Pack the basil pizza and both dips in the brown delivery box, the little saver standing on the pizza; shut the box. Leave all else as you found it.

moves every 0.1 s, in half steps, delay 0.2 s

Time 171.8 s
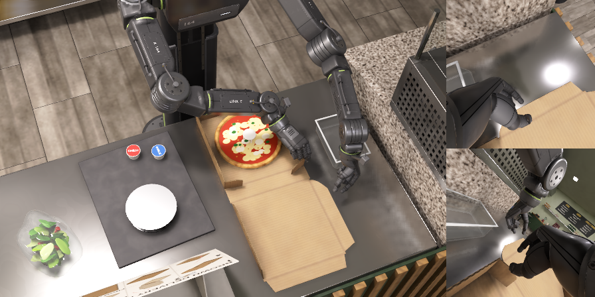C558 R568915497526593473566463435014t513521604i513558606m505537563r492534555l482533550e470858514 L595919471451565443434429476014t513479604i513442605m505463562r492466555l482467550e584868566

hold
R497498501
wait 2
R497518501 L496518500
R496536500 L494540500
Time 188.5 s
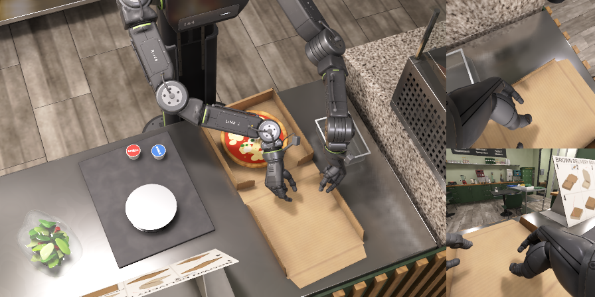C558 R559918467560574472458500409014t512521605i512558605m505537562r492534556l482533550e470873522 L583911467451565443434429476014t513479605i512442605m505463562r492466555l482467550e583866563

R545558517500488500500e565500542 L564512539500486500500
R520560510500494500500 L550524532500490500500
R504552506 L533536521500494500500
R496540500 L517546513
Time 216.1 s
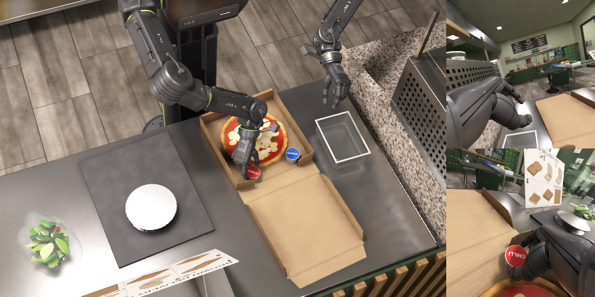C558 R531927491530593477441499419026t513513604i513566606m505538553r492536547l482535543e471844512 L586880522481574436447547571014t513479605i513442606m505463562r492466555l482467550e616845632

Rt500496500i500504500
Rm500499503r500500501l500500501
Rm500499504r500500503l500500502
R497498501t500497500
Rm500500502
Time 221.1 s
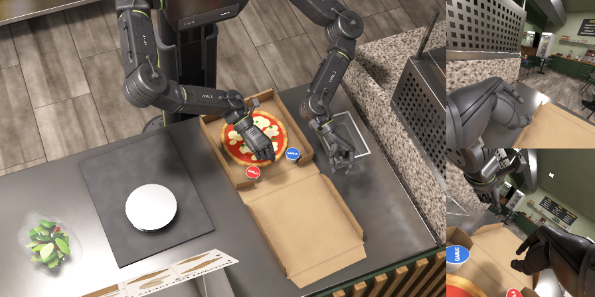C558 R543911493538587469552452429005t513527605i513551606m505537562r492533556l482532550e454841507 L594905477492559420402508515014t513479605i513442606m505463562r492466555l482467550e599872586

R510526502488472504500e490532503 L503544471499488508500e457516462
R504514501 L501520487499494504500
L500504500
R499498504500500500500
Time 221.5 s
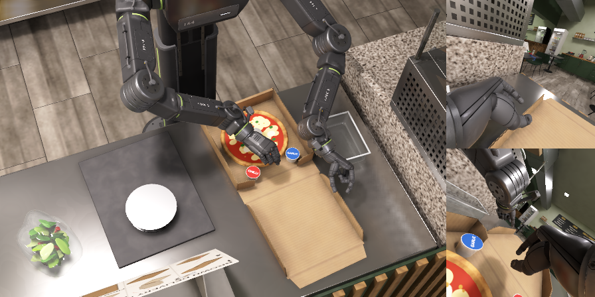C558 R547916493541586469568449448005t513527605i513551606m505537562r492533556l482532550e452847507 L595916469496558418400500506014t513479605i513442606m505463562r492466555l482467550e590877578

hold
R499498502
hold
hold
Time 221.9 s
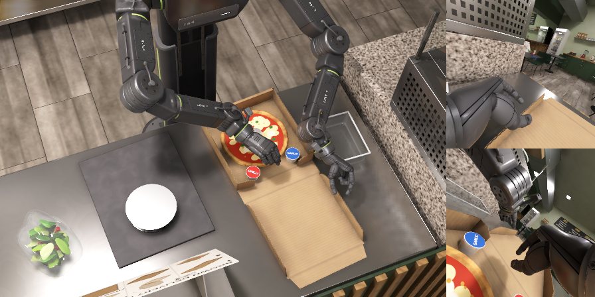C558 R547917493541586469569449450005t513527605i513551606m505537562r492533556l482532550e452848507 L595917469496557418400500505014t513479605i513442606m505463562r492466555l482467550e590877577

R499498502
L499496502
R500498500
R500498500
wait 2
R499520504 L500510494
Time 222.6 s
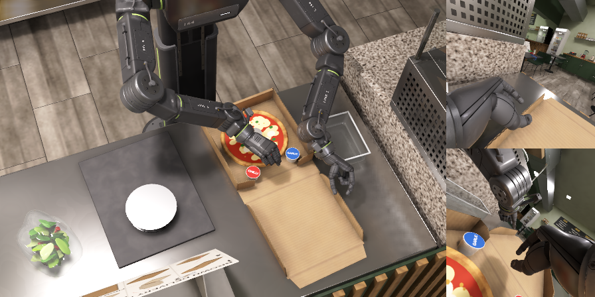C558 R547917493541586469569449449005t513527605i513551606m505537562r492533556l482532550e452848507 L595917469496557418400500505014t513479605i513442606m505463562r492466555l482467550e590877577

R497542503 L503522486
R497556501 L504530484
R498556499e513542511 L504530489
R497546501 L502528494
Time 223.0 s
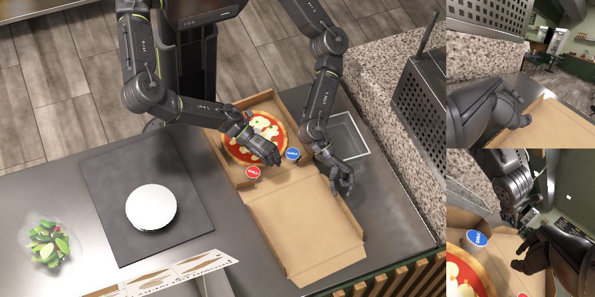C558 R547920493541586469569449449005t513527605i513551606m505537562r492533556l482532550e452851508 L596919467496557418400500505014t513479605i513442606m505463562r492466555l482467550e588878576

R497534503 L500526500
R497522503 L499526504
R499518502 L499524504
R500514500 L497516501
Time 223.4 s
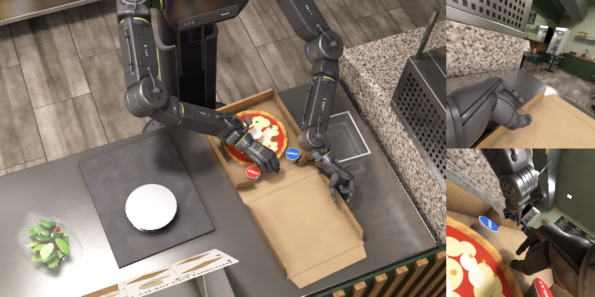C558 R547929493541586469569449449005t513527605i513551606m505537562r492533556l482532550e454857510 L596924465496557418400500505014t513479605i513442606m505463562r492466555l482467550e585879574

Rt500495501 L500508500
Rt500493502
Rt500491503
R500508500t500489503
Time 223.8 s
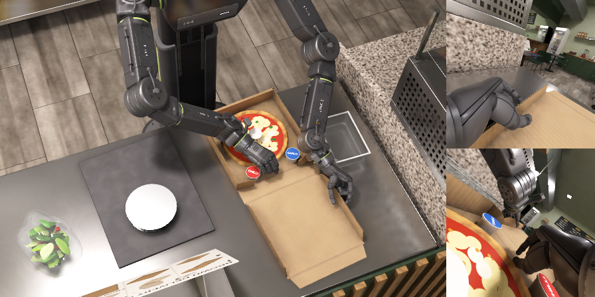C558 R547930493541586469569448450000t513533603i513551606m505537562r492533556l482532550e454859510 L596927466496557418400500505014t513479605i513442606m505463562r492466555l482467550e583881573

R500508500t500488503
Rt500487503
Rt500485503 L502500501
Rt500484503
Rt500483504 L503500499
Rt500482504
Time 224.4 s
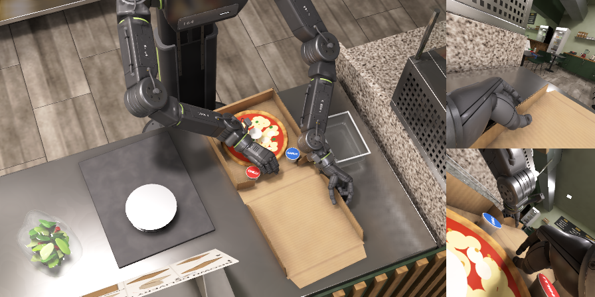C558 R547930493541586469569448450000t513533603i513551606m505537562r492533556l482532550e454859510 L596928466496557418400500505014t513479605i513442606m505463562r492466555l482467550e583881573

Rt500481504 L500500500
Rt500480503
Rt500479503
Rt500478503 Lt500496500i500506500
Rt499477503
Rt499477503 Lt500496500i501507500
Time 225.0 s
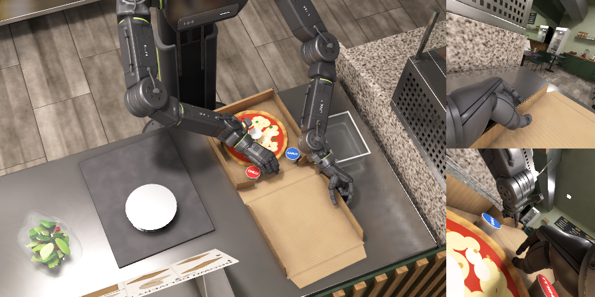C558 R547930493541586469569448450000t513532603i513551606m505537562r492533556l482532550e454859510 L597928466496557418400500505014t513479605i513442606m505463562r492466555l482467550e582881573

Rt499476503 Lt500496500i501507500
Rt499475503 Lt500496500i501507500
Rt499474503 Lt500496500i501507500
Rt499474502 Lt500495500i500501499
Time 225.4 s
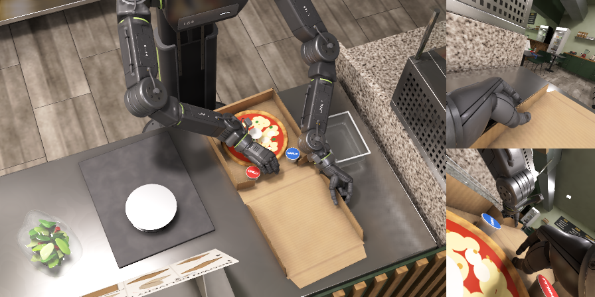C558 R547930493541586469569448450000t513531603i513551606m505537562r492533556l482532550e454859510 L597928466496557418400500505006t513475605i513449606m505463562r492466555l482467550e582881573

Rt499473502 Lt500495500i500501499
Rt500473502 Lt500495500i500500499
Rt500472502 Lt500497499i501509498
Lt501490496i503518494m500500498r500500498l500500499
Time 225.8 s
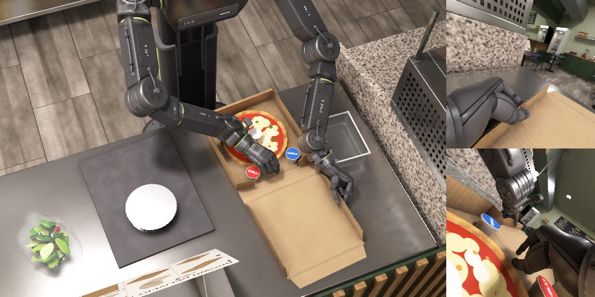C558 R547930493541585469569448450001t513530604i513551606m505537562r492533556l482532550e454859510 L597928466496557418400500504000t513470605i513452607m505463562r492466555l482467550e583881573

Rt500471502 Lt502483492i505525489m500500497l500500498
Rt500471502 Lt501481491i504527487r500500497l501500498
Rt500470502 Lt500482492m500500497l501500498
Li504525488m500500497r500500498l501499498
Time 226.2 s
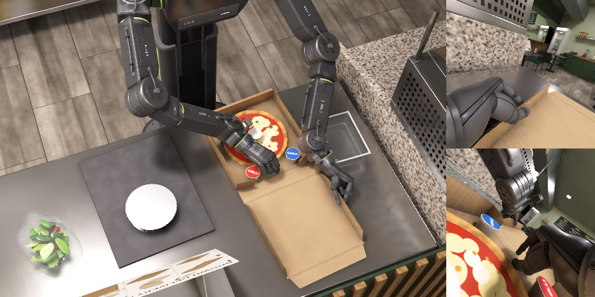C558 R547930493541585469569448450002t512529603i513551606m505537562r492533556l482532550e454859510 L597928466497557418400500504000t514467604i514454606m505463560r492466554l482467548e582881573

L494492500498502499500r500500498l500500498
L490482503497502497500e500508506
L487470506492500493500i504525488m500500497r500500498l500500498e501514513
Rt501470501 L484458509489498489500e505514519
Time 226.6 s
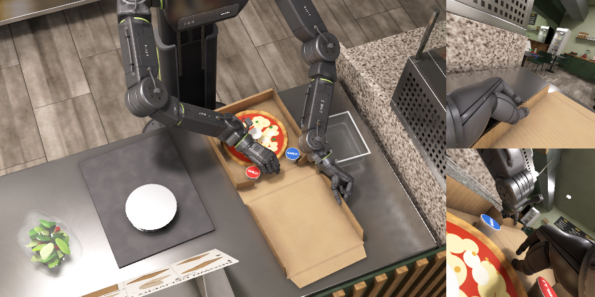C558 R547930493541585469569448450003t512529604i513551606m505537562r492533556l482532550e454858510 L597927466497557418400501504000t514467604i514455606m505463557r492466551l482466546e583881573

L482448514488498487500r500500498l500499498e511512521
L479442522484498485500m500500498r500499498e511516528
L476436529483496483500e509520533
Rt501471502 L472432539479496481500e507522537
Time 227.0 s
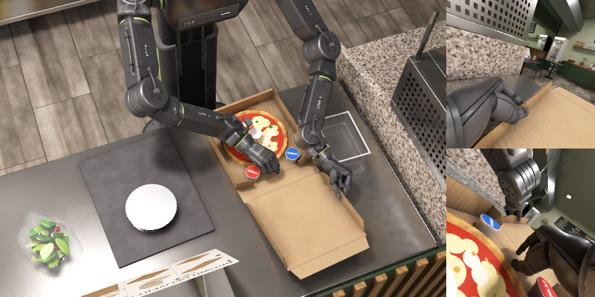C558 R547930493541586469569448450003t512528603i513551606m505537562r492533556l482532550e454858510 L596920468503552415400508502000t514467603i514454606m505463554r492466549l482466544e584883576

L470430546479494481500e503530542
L466432556480494480500t501483493m500499499r500499499l500499499e493540547
Rt501472502 L461436562480492480500e483548549
L460442566483490478500e473550549
